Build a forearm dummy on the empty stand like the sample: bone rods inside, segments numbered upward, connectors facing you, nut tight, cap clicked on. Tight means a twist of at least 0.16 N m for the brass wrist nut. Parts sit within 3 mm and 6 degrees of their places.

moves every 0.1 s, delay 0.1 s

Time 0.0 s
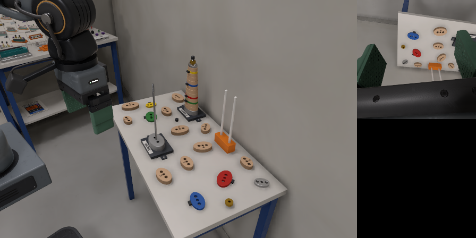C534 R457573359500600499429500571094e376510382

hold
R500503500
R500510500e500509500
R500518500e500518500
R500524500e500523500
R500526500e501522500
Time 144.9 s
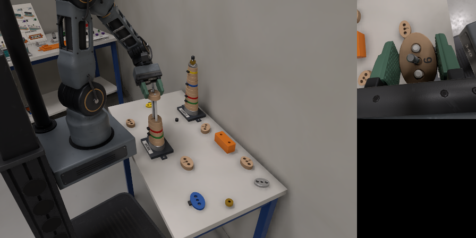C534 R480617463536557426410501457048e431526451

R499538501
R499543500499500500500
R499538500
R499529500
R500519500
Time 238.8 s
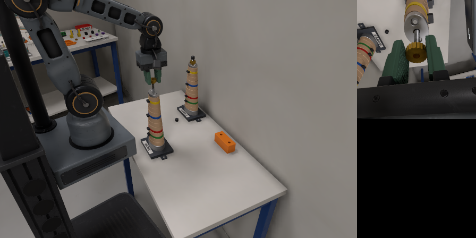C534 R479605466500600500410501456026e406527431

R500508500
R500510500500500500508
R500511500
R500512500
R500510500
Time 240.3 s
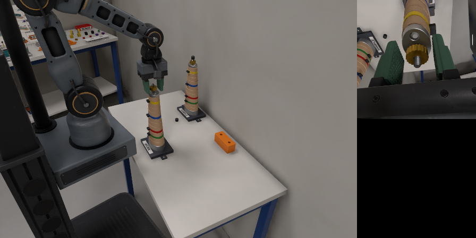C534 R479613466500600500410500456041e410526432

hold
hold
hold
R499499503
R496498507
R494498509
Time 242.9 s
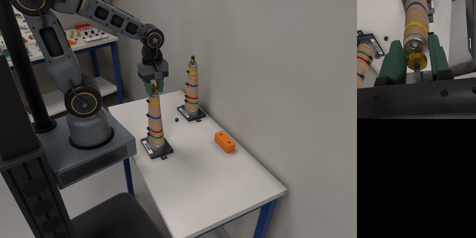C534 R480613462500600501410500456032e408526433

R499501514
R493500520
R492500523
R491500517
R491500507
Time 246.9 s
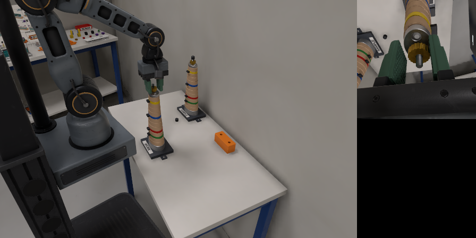C534 R479613467500600500410500456033e411526433

R491500507
R495500496
R502500486
R507500480
R509500478
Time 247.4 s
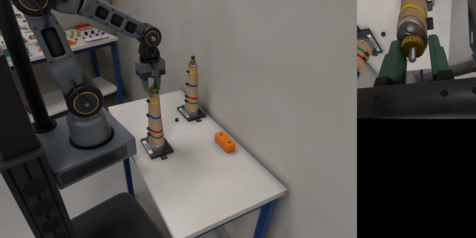C534 R477613467500600500410500456032e409526431

R509500484
R510500494
R506500505
R498500514
R493500520
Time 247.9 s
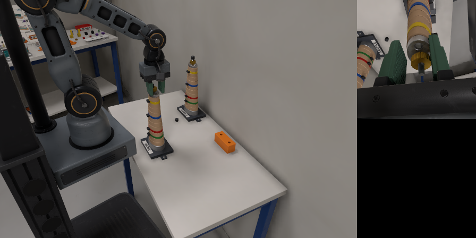C534 R481613463500600500410500456033e410526434

R492500522
R495500513
R500500497
R503500488
R502500491
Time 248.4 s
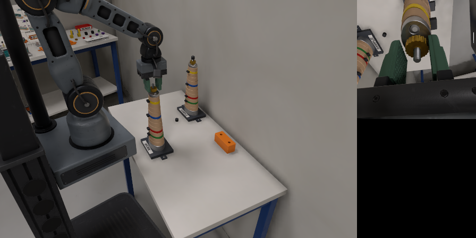C534 R478613468500600500410500456032e410526432

hold
hold
hold
R498500505
R495500509
R493500509
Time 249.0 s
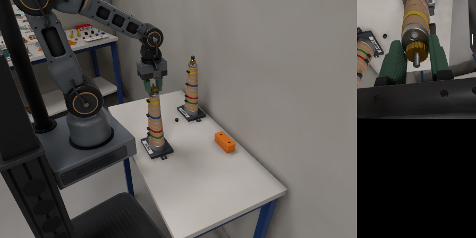C534 R478613467500600500410500456032e410526432

R493501505
R498500496
R505500486
R508500479
R509500479
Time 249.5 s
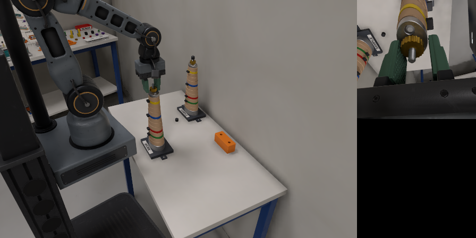C534 R477613467501600500410501456032e409526432

R509500488
R509500499
R503500510
R495501517
R492500521
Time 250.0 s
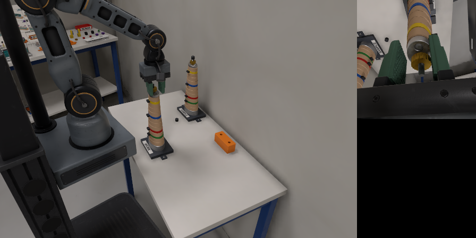C534 R481613463500600500410500456033e411526434

R492500521
R491500512
R492500501
R498500490
R505500483
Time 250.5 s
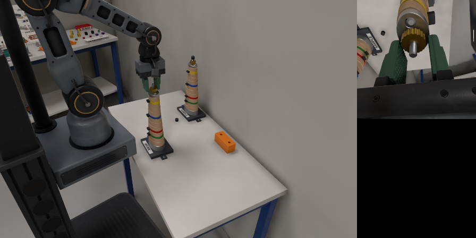C534 R476614470500600500410500456032e410526431

R508500479
R509500480
R509500488
R509500499
R503500511
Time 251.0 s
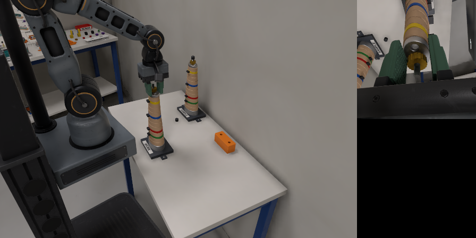C534 R480614462500600500410500456032e409526433

R495500517
R492500521
R492500521
R491500512
R492500502
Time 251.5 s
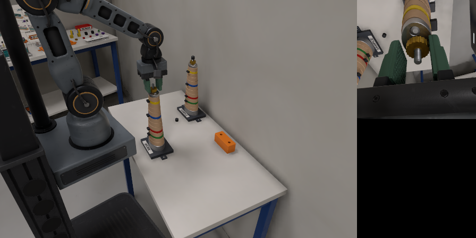C534 R478614469500600500410500456032e411526432

R498500490
R505500483
R508500479
R508500480
R509500488
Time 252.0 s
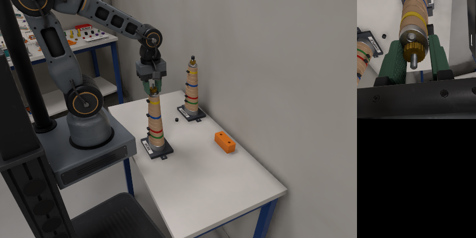C534 R478614465500600501410500456033e409526432

R509500499
R503500510
R495500517
R492500522
R492500521
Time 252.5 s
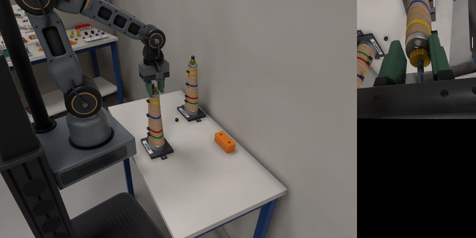C534 R480614465500600500410500456032e411526433

R491500512
R492500501
R498500490
R505500483
R508500479
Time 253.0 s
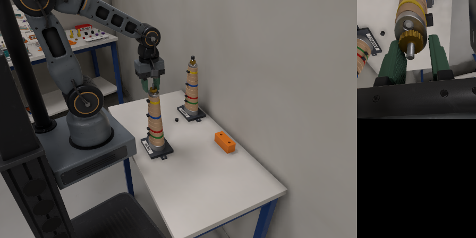C534 R476614469501600500410501456032e409526431

R509500480
R509500489
R508500499
R503500510
R495501517
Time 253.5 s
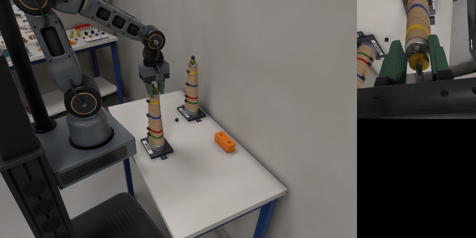C534 R481614462500600500410500456032e410526434

R492500522
R492500521
R492500512
R492500501
R497500490
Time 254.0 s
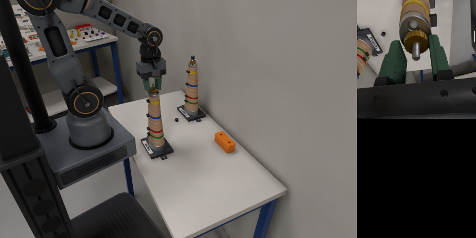C534 R477614470500600500410500456032e411526432

R505500483
R508500479
R509500480
R510500488
R509500499
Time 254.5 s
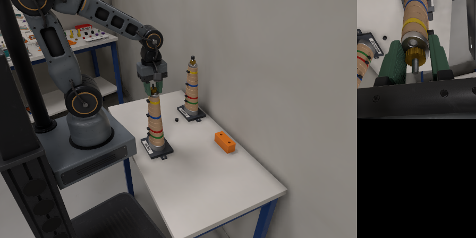C534 R479614463500600501410500456032e409526433

R503500510
R495500517
R492500522
R492500521
R497500506
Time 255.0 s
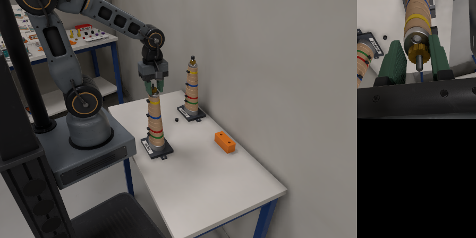C534 R479614467500600499410500456033e411526433

R502500492
R503500489
R501500494
hold
hold
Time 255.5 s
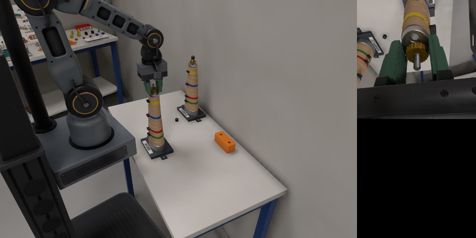C534 R479614466500600500410500456032e410526433

R500500500500500500495
hold
R500500500500500500495
hold
R500500500500500500495
hold
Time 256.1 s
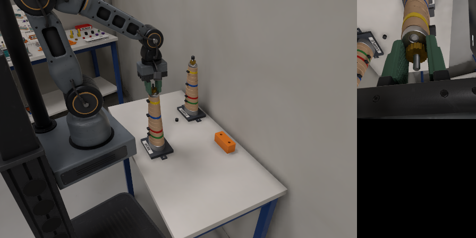C534 R479614466500600500410500456027e410526433

R500500500500503500495
R500500500500517500504
R500500500500533500500
R500500500500546500500
R500500500500554500500
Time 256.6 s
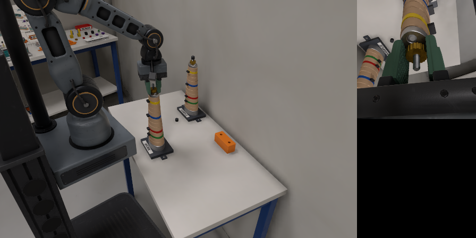C534 R478614466500600500402500478026e410526433

R501500500500556501500
R501500500500557501500
R501499500500557500500
R501499500500557500500
R501499500500558500500
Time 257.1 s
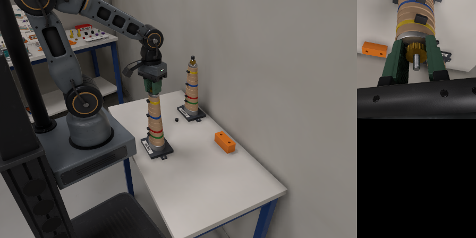C534 R478614466500600500428500569026e410526433

R501499500500559500500
R501499500500558500500
R500500500500557501504
R500500500500557501500
R500500500500556500500
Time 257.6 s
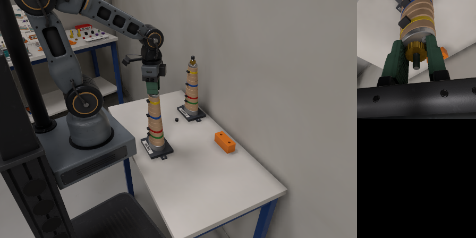C534 R479614466500600500523500597027e410526433

R500500500500557500500
R500500501500557500500
R500500501500555500500
R500500500500550500500
R500500500500532500500
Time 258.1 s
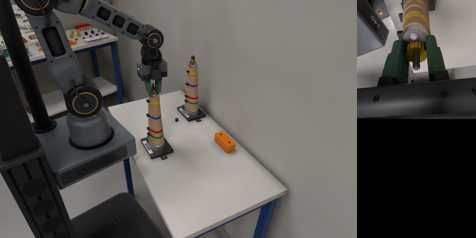C534 R479614466500600500595500532027e410526433

R501500500500513500500
hold
hold
R501500500500500500514
R501500500500500500512
hold
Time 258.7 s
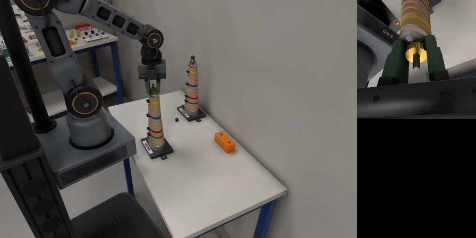C534 R478614466500600500600500504026e410526433

hold
R500500500
hold
R500498500
R500487501
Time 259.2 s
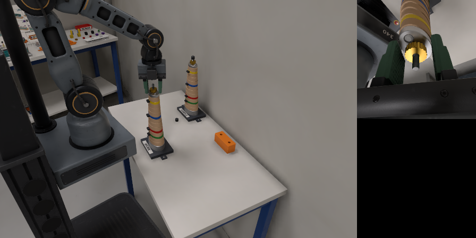C534 R479614466500600500600500504038e410526433

R500474502
R501461505500499500500
R503457511500498500500
R507472525500497500500
R511494538500495500500
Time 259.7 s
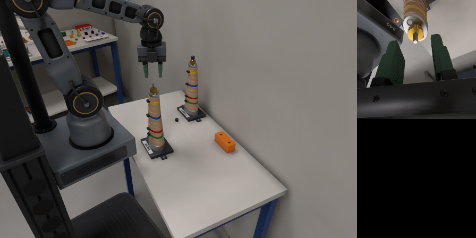C534 R480598470501600500600499506038e406527430

R513518542500493501500
R512534540500493501500
R510544535500493500500
R510547533501492499500
R510548531501491500500
